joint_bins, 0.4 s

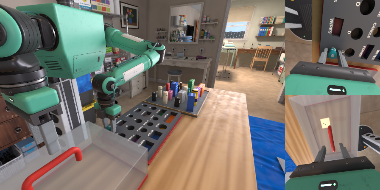R joints 86 97 -87 131 -91 88 -42, 364 -461 409, 0 1 -100, -97 25 0, 46. L joints 76 -10 -107 99 74 -78 7, 331 -183 236, 0 0 -100, 97 -25 0, 34. Torso joints 666. Camera 627 -613 608, -29 88 -39, 95 31 -1

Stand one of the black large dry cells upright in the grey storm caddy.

128 128 128 128 128 128 128 107 137 142 135 146 133 122 129 79 128
